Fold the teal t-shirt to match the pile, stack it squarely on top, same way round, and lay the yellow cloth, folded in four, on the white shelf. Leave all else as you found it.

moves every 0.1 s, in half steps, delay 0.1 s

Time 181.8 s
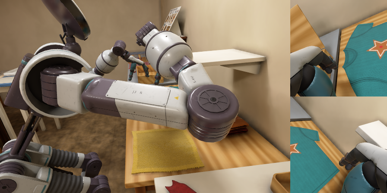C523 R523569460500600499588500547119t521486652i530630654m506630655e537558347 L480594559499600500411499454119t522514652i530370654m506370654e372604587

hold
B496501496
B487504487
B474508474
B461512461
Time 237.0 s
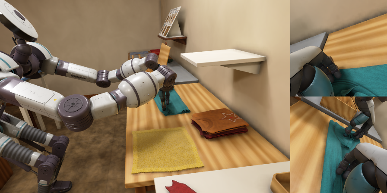C523 R520617486500600500518500598060t521518653i530598655m505598655e426578398 L531618551498600499418497443060t521482653i530402655m506402655e409599578

L500504500
L500504500
R500504500 L500506500
L500506500
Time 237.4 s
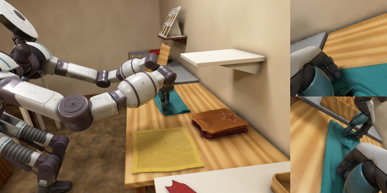C523 R520617486500600500518500598060t521518653i530598655m505598655e426578398 L531619551498600499418498443060t521482653i530402655m506402655e408599578

R500506500
Rt501501501 Lt501500500
Ri500501500 L500506500
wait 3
R500506500500502500500t501500500 L504506498
R496506498500504500500 L506506496500504502500
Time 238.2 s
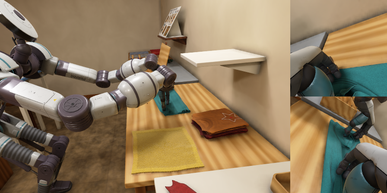C523 R520617486500600500518500598059t521518654i530598654m505598655e426578398 L531619551498600499418498443060t521482653i530402655m506402655e408600578

R494506496500506500500 L510506492500508500500m501501500
R494506494500508500500 L512506490500508500500
R492506494500510500500t501499499 L514506488498508500500t500500501
R490506492500512500500 L514506488498510500500
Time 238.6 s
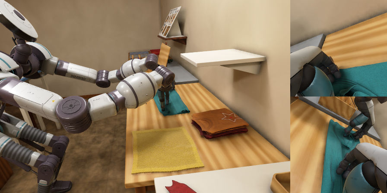C523 R518617486500600500522500598059t521519654i530599654m505598655e425579396 L532619550498600499416498446059t521482653i530402655m506403654e409599578

R490506492500512500500i500499500 L514506488500512500500m500499500
R490506494500510500500 L514506488500512500500t501499500
R490506494500510500500 L514506488500512500500
R490506494500510500500 L514506488500510500500m499499500
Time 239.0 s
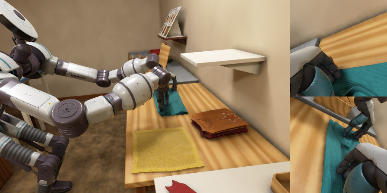C523 R516617485501600500530500595060t521518653i530599654m505598655e423580391 L535619547498600499412498453060t521483654i530402655m506403654e410598576

R490506494500510502500t501499501i500498501 L514506488500510500500
R490506494500510502500 L512508488500510500500
R490506496500510500500t501498501i500498500 L510506488498508500500t501499499
R492508496498508500500 L510506488498508500500m500499501
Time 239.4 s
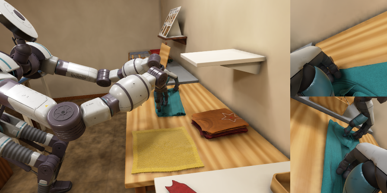C523 R514617484500600501537499593060t522518653i530599655m505598655e421581387 L538619545498600500408498460060t521482654i530402655m505402654e411596575

R496508498 L508506492500506500500
R498506498500502502500 L504506496t501500500
Rt500499500
Lt501500500
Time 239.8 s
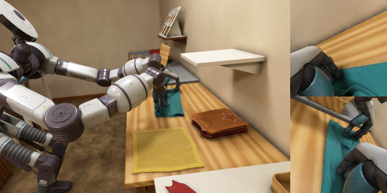C523 R513617483500600500541500591060t521517654i530598655m505598655e420581385 L539619543498600499407498464059t521482653i530402655m505402655e412596574

Lm501499500
R498508498500502500500 L504508498500502500500
R496506498500506500500 L506508494500506500500
R492506496498508500500t501500500i501499500 L508506490500508502500t501500501
R492506496498508500500 L510508488498510502500
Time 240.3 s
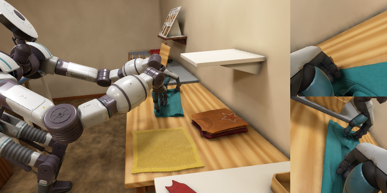C523 R512617483500600501543499590060t521518653i530598655m505598655e420582385 L539619543498600500406498466059t521482653i530402655m506402654e412596574

R490506496500510500500 L512508486498510500500
R490508496500510500500 L510506486500510500500
R490506496500510500500 L510508484500510500500m500498501
R488506496500510502500 L512508484500512500500
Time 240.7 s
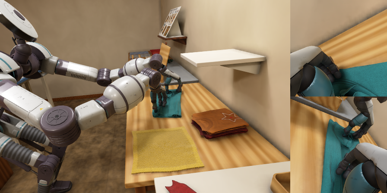C523 R510617482501600500548500588059t521518653i530597655m505598655e418582382 L541619540498600499404498472060t521482654i530402655m506402654e413594572

R488508496500512502500 L510506484500512500500
R488508498500512500500i499500500 L510506482500512500500
R486506498500512500500 L512508482498512500500
R486506498500512500500t502499500 L512508480498512502500
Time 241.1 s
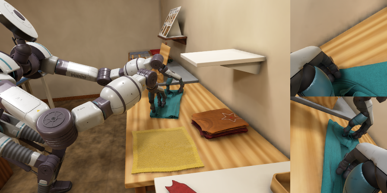C523 R507617482501600500556499583059t521518653i530598655m505598655e416583379 L543619536498600500402498481060t521482654i530402655m506401655e414593570

R486506498500512500500 L510506480500512500500t501499499m499499500
R486506498500514500500 L510508480500514500500
R486506498500514502500 L508508480500514500500
R486506500500514502500 L508506478498514500500
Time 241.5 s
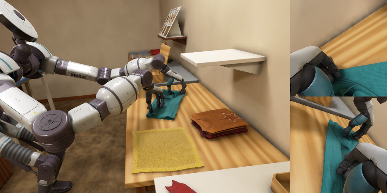C523 R504617481501600500564499577060t522518653i529598655m505598655e414583376 L545619532498600500401498490059t522482653i530402655m505402654e416591568

R484506500500514500500 L510506478498514500500
R484506500500514500500 L508508478500514500500
R484508500500514500500i501500500 L508506476500514500500t500500501m501500501
R484506500500514500500t501499500 L508506476500516502500t500501501
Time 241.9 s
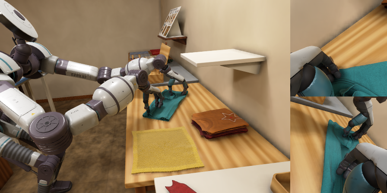C523 R501618481501600500571499570060t522518653i529598655m505598655e413584374 L547619528498600500400498500059t522481653i530402655m505402654e417590565

R484506502500516500500 L506508476500516502500
R484506502500516500500 L506508474498514500500
R482506502500514502500t500499500 L506508474498514500500
R484506504500514502500 L504508476500516500500
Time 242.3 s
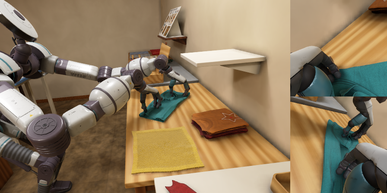C523 R498618482501600500579499562060t522518653i530598655m505598655e411585372 L548619523498600500401498511060t521483654i530402655m506403655e418588562

R484506504500516500500 L504506476500516500500t501499500m500498500
R484506504500516500500 L504506474500516500500
R482506504500516500500t501499500 L502506472498516502500
R482506506498516500500i499500500 L502506474498516502500
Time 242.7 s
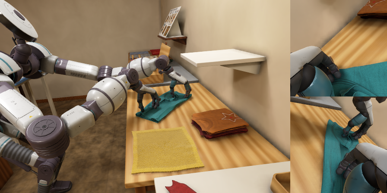C523 R495618482501600501584499553060t521518653i530598655m505598655e411586372 L549619518498600501402498521060t521483654i530402655m506402655e419587559

R484506506500516500500 L502508474500516500500
R484506506500516500500 L500508474500516500500
R484506506500514502500 L498506472500516500500t501499499
R484506508500514502500 L498508474500516500500
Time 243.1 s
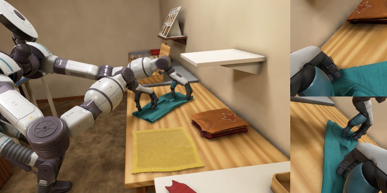C523 R491618483501600500591499542060t521518653i529598655m505598655e410587373 L549619512498600501406498534060t521482653i530402655m506402654e420585556

R484506510500516500500 L498508476500516500500
R484506510500516500500i501499500 L498506476498514500500t501500500
R484506510498516500500t502499501 L496506474498514502500
R486506510498516500500 L496506474500516502500
